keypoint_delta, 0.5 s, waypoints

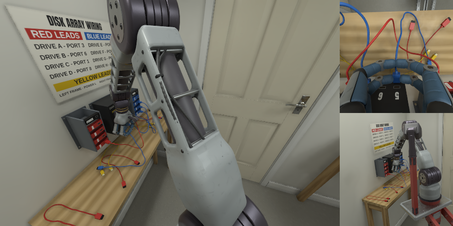R -251 450 530, -8 100 2, -33 -1 -94, 0, tips 18 -7 130, 18 5 130, -18 14 130, -18 -14 130. Base. Camera 1414, 0 51 86, 100 0 0

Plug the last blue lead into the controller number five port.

R582417408508498515490498527t500516487i500475478m500475482r500527481 B500500500
